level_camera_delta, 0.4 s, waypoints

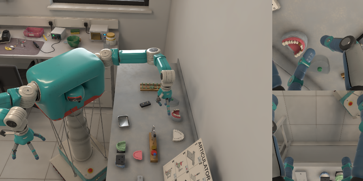R -468 945 637, 0 100 0, 70 0 71, 126, tips 0 -73 123, 72 0 123, 0 72 123, -72 0 123. L 203 984 996, 0 100 0, -97 0 -25, 16, tips 0 15 123, 96 0 109, 0 -14 123, -96 0 109. Base. Camera 1142, 3 66 75, 100 -4 0

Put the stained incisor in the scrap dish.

R500500500r500500500 L557545519500500500499t500500500i500500500m500501500r500500500 B500500500
